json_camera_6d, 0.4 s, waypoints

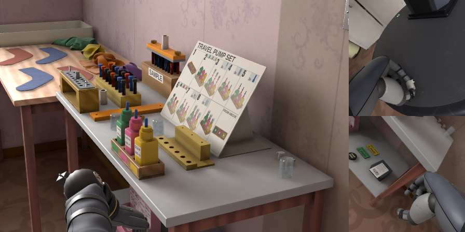R -107 293 1104, -1 94 33, 73 -22 65, 20, tips 15 22 125, 15 71 126, 6 44 74, -10 40 66, -22 39 60. L -558 714 1343, -1 94 34, -23 -33 92, 8, tips 15 -31 125, 16 -65 125, 6 -43 74, -10 -40 66, -21 -39 60. Base. Camera 1413, 1 -94 -34
{"right": {"position": [-0.107, 0.293, 1.104], "rotation": [-0.683, -0.253, 0.685, 0.730, -0.220, 0.647], "gripper": 0.020, "thumb": [0.015, 0.022, 0.125], "index": [0.015, 0.071, 0.126], "middle": [0.006, 0.044, 0.074], "ring": [-0.010, 0.040, 0.066], "little": [-0.022, 0.039, 0.060]}, "left": {"position": [-0.558, 0.714, 1.343], "rotation": [-0.974, 0.064, -0.217, -0.226, -0.333, 0.916], "gripper": 0.008, "thumb": [0.015, -0.031, 0.125], "index": [0.016, -0.065, 0.125], "middle": [0.006, -0.043, 0.074], "ring": [-0.010, -0.040, 0.066], "little": [-0.021, -0.039, 0.060]}, "base": [0.000, 0.000, 0.000]}

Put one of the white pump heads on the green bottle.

{"right": {"position": [-0.107, 0.293, 1.104], "rotation": [-0.683, -0.253, 0.685, 0.730, -0.220, 0.647], "gripper": 0.020, "thumb": [0.015, 0.022, 0.125], "index": [0.015, 0.071, 0.125], "middle": [0.006, 0.044, 0.074], "ring": [-0.010, 0.040, 0.065], "little": [-0.021, 0.039, 0.060]}, "left": {"position": [-0.558, 0.714, 1.343], "rotation": [-0.974, 0.064, -0.217, -0.226, -0.333, 0.916], "gripper": 0.000, "thumb": [0.016, -0.041, 0.122], "index": [0.017, -0.055, 0.123], "middle": [0.006, -0.043, 0.071], "ring": [-0.010, -0.040, 0.063], "little": [-0.021, -0.039, 0.058]}, "base": [0.000, 0.000, 0.000]}
